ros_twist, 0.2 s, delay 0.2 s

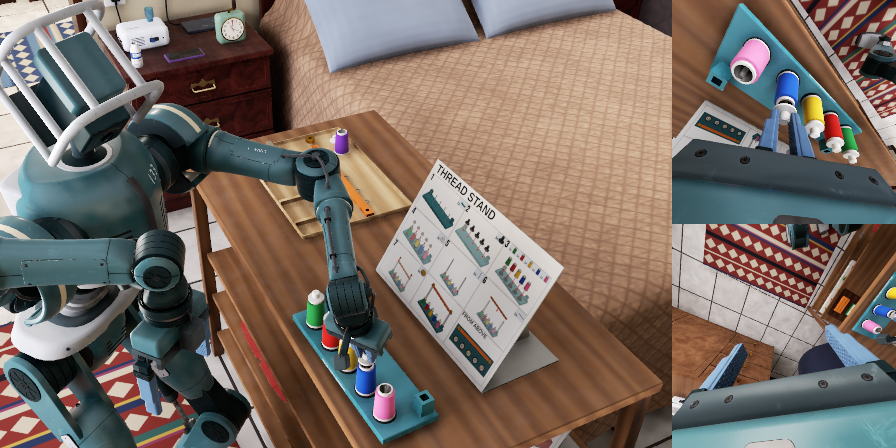R 414 -290 369, 0 0 -100, 0 100 0, 110. L 540 84 121, 3 34 -94, -100 10 0, 15. Base. Camera 953 -899 1220, -35 72 -60, 90 43 0

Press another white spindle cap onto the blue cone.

right_twist: {linear: {x: 0.000, y: 0.000, z: 0.000}, angular: {x: 0.00, y: 0.00, z: 0.00}}
right_gripper: {position: 0.110}
left_twist: {linear: {x: -0.003, y: 0.004, z: -0.027}, angular: {x: 0.00, y: 0.00, z: 0.00}}
left_gripper: {position: 0.000}
cmd_vel: {linear: {x: 0.000, y: 0.000}, angular: {z: 0.00}}
